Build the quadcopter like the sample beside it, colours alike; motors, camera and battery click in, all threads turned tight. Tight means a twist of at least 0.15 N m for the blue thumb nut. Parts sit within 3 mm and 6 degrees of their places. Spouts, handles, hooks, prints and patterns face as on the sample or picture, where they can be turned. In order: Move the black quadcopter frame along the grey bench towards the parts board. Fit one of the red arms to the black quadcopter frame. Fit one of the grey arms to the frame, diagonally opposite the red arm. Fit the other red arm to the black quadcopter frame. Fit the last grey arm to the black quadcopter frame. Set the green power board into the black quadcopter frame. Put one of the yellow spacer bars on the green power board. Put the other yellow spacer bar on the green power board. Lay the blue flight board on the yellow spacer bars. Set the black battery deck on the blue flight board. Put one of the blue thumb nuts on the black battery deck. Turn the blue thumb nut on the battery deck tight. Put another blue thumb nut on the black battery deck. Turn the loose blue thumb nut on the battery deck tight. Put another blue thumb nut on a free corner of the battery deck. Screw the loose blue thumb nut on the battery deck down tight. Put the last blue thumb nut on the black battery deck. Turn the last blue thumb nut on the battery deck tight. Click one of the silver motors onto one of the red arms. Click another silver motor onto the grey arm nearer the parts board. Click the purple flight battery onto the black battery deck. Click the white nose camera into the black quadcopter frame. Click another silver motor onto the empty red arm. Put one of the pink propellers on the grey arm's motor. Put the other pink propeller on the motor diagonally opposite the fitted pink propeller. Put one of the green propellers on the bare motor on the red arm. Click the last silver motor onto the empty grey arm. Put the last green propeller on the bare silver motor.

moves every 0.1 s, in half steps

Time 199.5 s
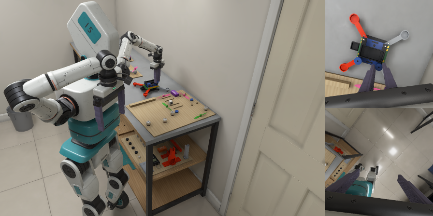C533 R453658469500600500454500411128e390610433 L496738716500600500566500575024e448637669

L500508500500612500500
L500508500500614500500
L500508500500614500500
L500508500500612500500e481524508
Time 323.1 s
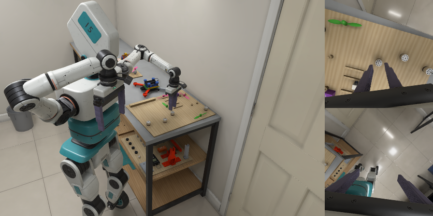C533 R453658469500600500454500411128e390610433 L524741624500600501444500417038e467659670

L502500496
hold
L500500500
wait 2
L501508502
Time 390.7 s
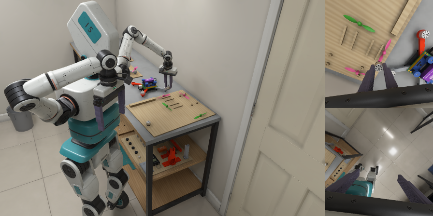C533 R453658469500600500454500411128e390610433 L516733690507599516407501536026e452626664

L412486559500480500500
L412486559500478500500
L410484560499478503500
L410484560499480503500
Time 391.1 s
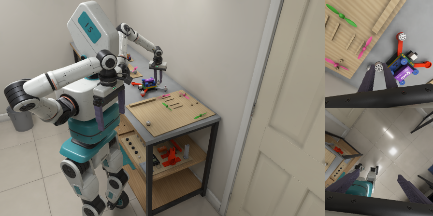C533 R453658469500600500454500411128e390610433 L496730703504599516402500520026e440622662

L412486559501480502500
L412490559501478502500
L410492560500478500500
L410496560500480500500
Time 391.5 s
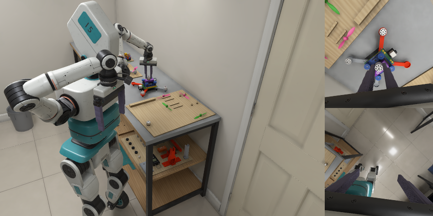C533 R453658469500600500454500411128e390610433 L476728715501599516400501505026e430622661

L410504560501480502500
L412512559501480502500
L417526555501480502500
L423538551501480502500
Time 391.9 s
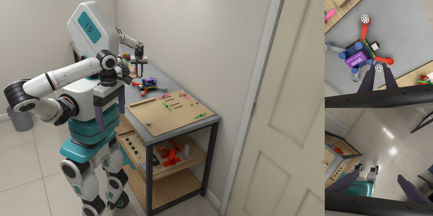C533 R453658469500600500454500411128e390610433 L458732728498599516401500489026e423627662

L435540543501484502500
L447536536500488500500
L461528527500490500500
L474520518501494502500
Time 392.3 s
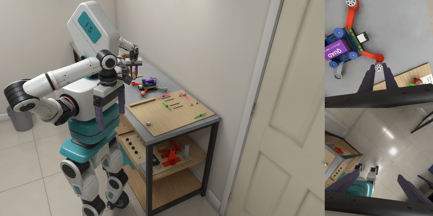C533 R453658469500600500454500411128e390610433 L447739735497599515402500481026e420636665

L485510510503496501500
L492504506
hold
hold
hold
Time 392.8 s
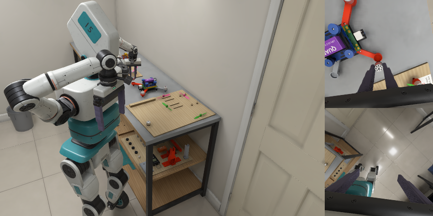C533 R453658469500600500454500411128e390610433 L445740736497599517402500479026e420637666

L502504489
L505510479
L504512478
L503514483
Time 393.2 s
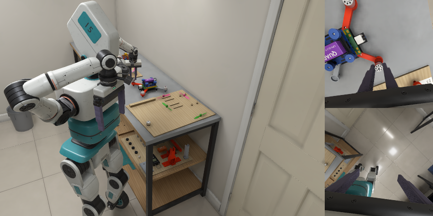C533 R453658469500600500454500411128e390610433 L446742733497599517402500479026e419635665

L503516491
L502516496
L500514500
L500514500
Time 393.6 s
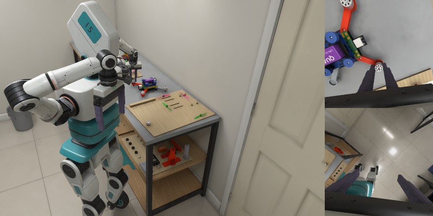C533 R453658469500600500454500411128e390610433 L446746731497599516402500479026e420636665

L500516500
L500518500
L500522500
L502528499
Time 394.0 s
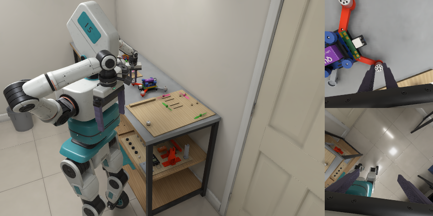C533 R453658468500600500454500411128e390609433 L446747731497598517402501479026e420638666

L502534499
L502534499
L501534497496500501500
hold
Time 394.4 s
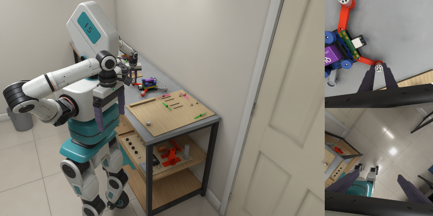C533 R453659468500600500454500411128e390610433 L446748732497598518402501479027e421638666

hold
hold
L501524497
L501516497
L501508497e496506501
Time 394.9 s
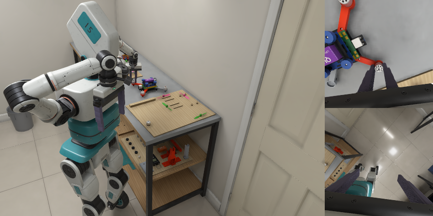C533 R453658469500600500454500411128e390610433 L446748732497598517402500479026e420638666

L501502497e493506500
L501498497
L501496497
hold
L500496500
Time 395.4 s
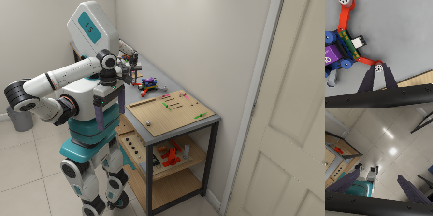C533 R453658469500600500454500411128e390610433 L446748731497599517402500479026e419638666

hold
hold
L500500500
L500502500
hold
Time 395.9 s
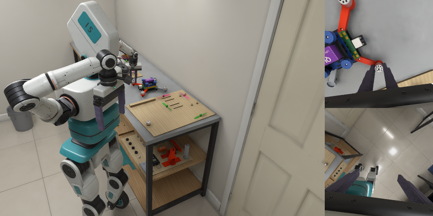C533 R453658469500600500454500411128e390610433 L446748731497599516402500479026e419638666

hold
L500500500500500500510
L500500500500500500509
hold
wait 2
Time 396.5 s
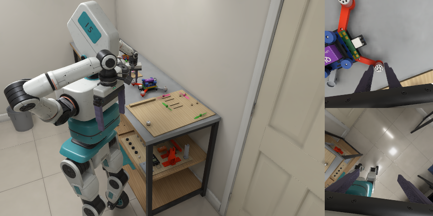C533 R453658469500600500454500411128e390610433 L446748732497599517402500479035e419638666

hold
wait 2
L500490500
L501478497
L505458494498498501500
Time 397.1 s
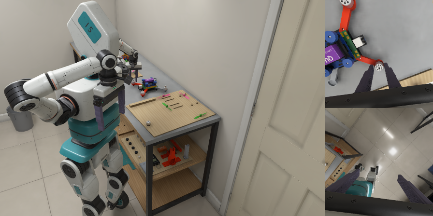C533 R453658469500600500454500411128e390610433 L447746732497599517402500479035e419637665

L515442487e517454486
L537442472497492499500e531442481
L561452455496488498500
L578468444493486497500
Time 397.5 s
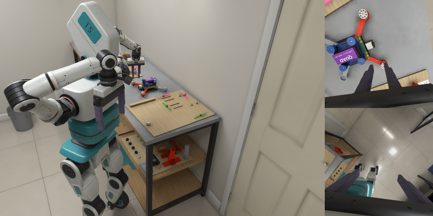C533 R453658469500600500454500411128e390610433 L452735727496599515403500475035e425626662

L582482439492486498500
L583494438493486497500
L583502438493486497500
L583512438493484497500
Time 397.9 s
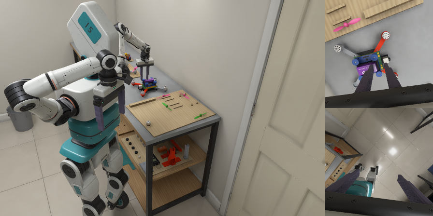C533 R453658469500600500454500411128e390610433 L470731714496599510406500465035e435620660

L584520439492484496500
L583526440492486496500
L581530442495486496500
L578532441495486496500
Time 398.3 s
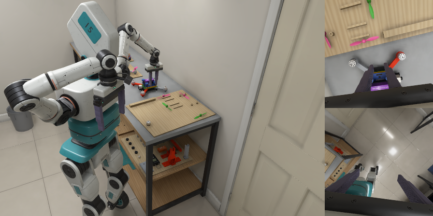C533 R453658469500600500454500411128e390610433 L491737699497600504412500453035e446621661

L575530443495488496500
L566526452495490496500
L554522462495490496500
L539516473498492497500
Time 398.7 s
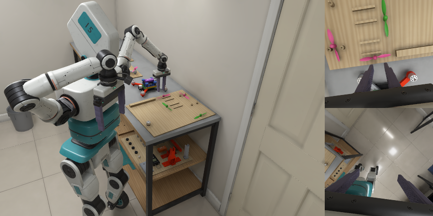C533 R453658469500600500454500411128e390610433 L505743688499600501416500445035e456625662

L526510482499496498500
L516506489499498498500
L508504494
hold
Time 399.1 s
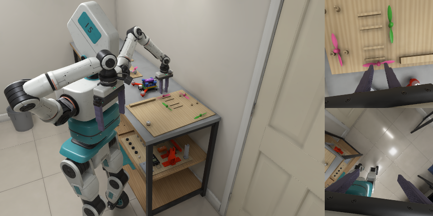C533 R453658469500600500454500411128e390610433 L509744685500600500418500443035e459626662

hold
hold
L502510499500500500495
L502520499
L500528500
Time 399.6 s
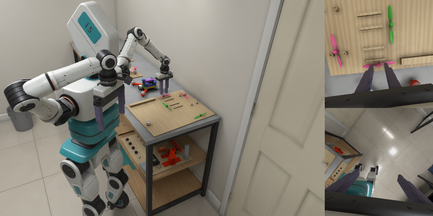C533 R453658469500600500454500411128e390610433 L509747685500600500418500443032e460627663

L501530502
L500522500
L500512500
L500506500
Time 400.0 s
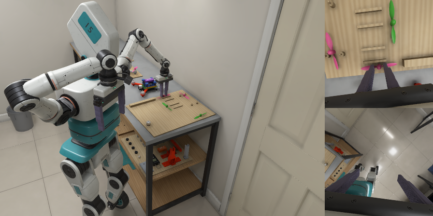C533 R453658469500600500454500411128e390610433 L510751685500600500418500443030e462630664

hold
hold
hold
L500500500500500500470
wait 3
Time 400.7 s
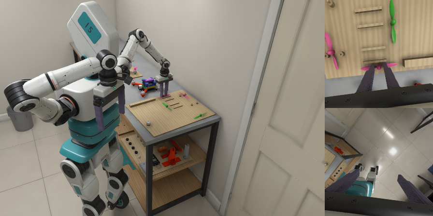C533 R453658469500600500454500411128e390610433 L510752685500600500418500443027e462630664

hold
hold
hold
hold
L500490500
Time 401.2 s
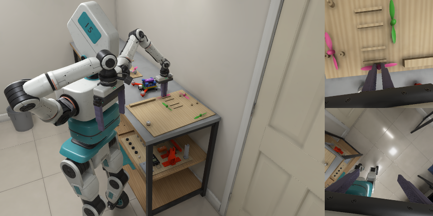C533 R453658469500600500454500411128e390610433 L509752685500600500418500443015e462630664

L498478501
L500462507500494500500
L500452517500486500500
L500454532500478500500
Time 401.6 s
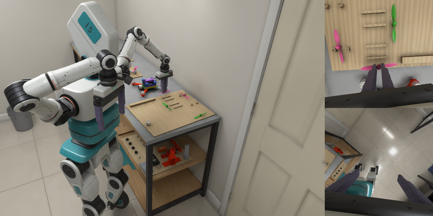C533 R453658469500600500454500411128e390610433 L509743688500600500422500438015e459626662

L501466540500470500500
L500476546500466500500
L500482546500466500500
L500486546500468500500
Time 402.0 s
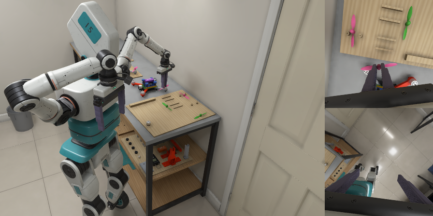C533 R453658469500600500454500411128e390610433 L510738698500600500440500420015e459626663

L500488546500468500500
L500490546500466500500
L501490543503468501500
L499492537503474501500
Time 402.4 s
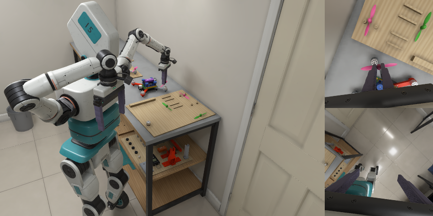C533 R453658469500600500454500411128e390610433 L510735706500600500459500409015e461629664

L499494527500480500500
L501496519500488500500
L501498509500494500500
hold
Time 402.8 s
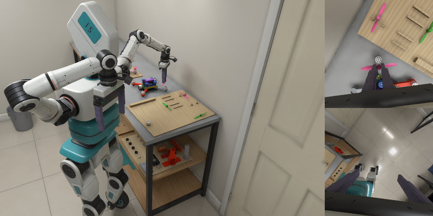C533 R453658469500600500454500411128e390610433 L510735711500600500469500405015e463631664

L501500502
hold
L500500500
hold
L508502497
L515506494500498500500
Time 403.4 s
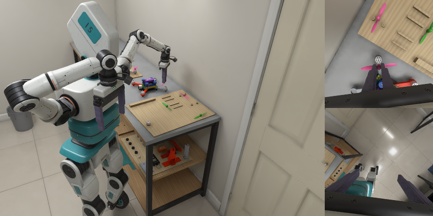C533 R453658469500600500454500411128e390610433 L510735710500600500468500405015e463632664

L517512493
L514514495
L506514498
L502514499
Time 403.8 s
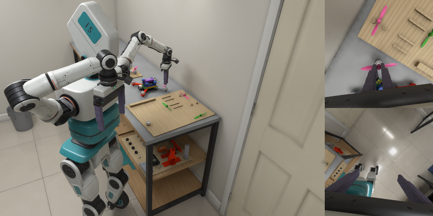C533 R453658469500600500454500411128e390610433 L513738709500600500469500405015e465634665

L500514500
L500516500
L500512500
L500510500
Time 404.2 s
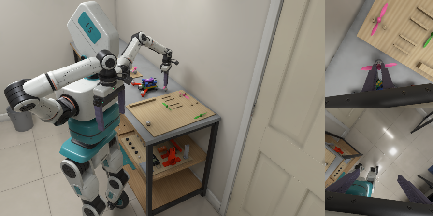C533 R453658469500600500454500411128e390610433 L513740709500600500469500405015e466635665

hold
hold
hold
L500510500
L500516500
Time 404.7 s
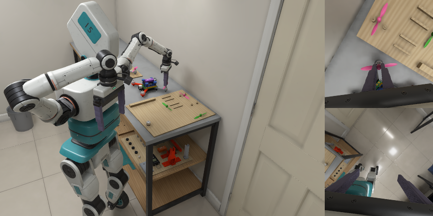C533 R453658469500600500454500411128e390610433 L513741709500600500469500405015e466635665

L500522500
L500526500
L500526500
L499526498
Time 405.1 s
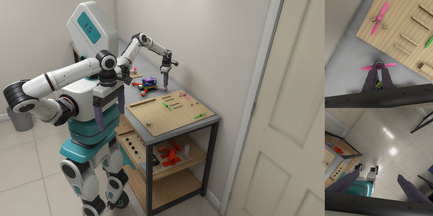C533 R453658469500600500454500411128e390610433 L513742710500600500469500405015e466637665

L499518498
L499508498
L499504498
L499500498
